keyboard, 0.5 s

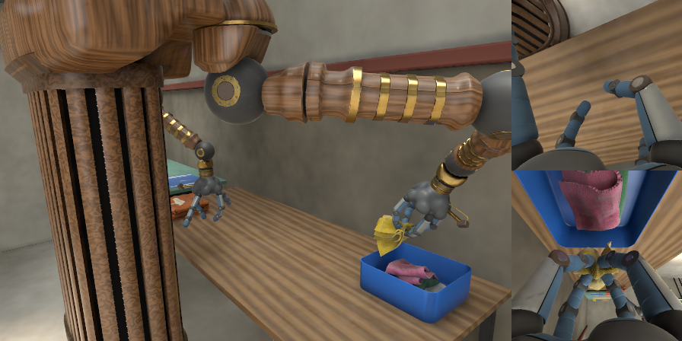R 469 436 1029, -30 85 44, -92 -37 9, 22, tips 0 -20 178, 17 -1 176, 1 21 178, -20 1 178. L -216 500 1373, 0 100 0, -86 0 51, 40, tips 0 29 179, 146 0 157, 0 -30 179, -146 0 157. Base. Camera 649, -1 22 98, 100 4 0

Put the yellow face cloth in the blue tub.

R> d4 f25 s5 k1 x15
